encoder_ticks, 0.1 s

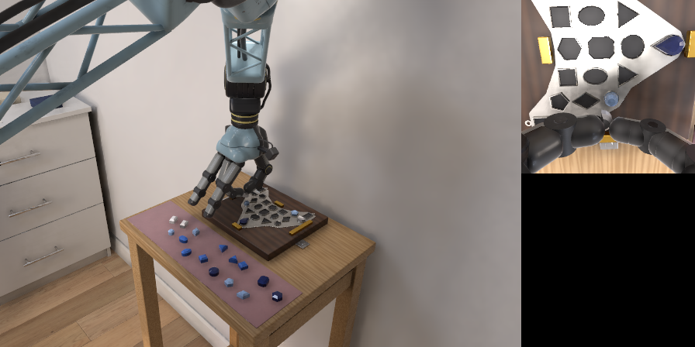R joints 13 61 40 83 -45 53 -128, 819 141 927, -1 0 -100, -98 22 1, 3, tips 0 -15 158, 30 116 164, 0 11 160, -30 119 162. Torso joints 613. Camera 155 -405 1449, 70 53 -48, 61 -79 3
2201,2745,2498,2995,1537,2647,597,3,0,-15,158,30,116,164,0,11,160,-30,119,162,613

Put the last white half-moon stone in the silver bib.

2188,2781,2508,2919,1533,2677,528,0,0,-14,158,30,116,164,0,8,159,-30,121,161,613
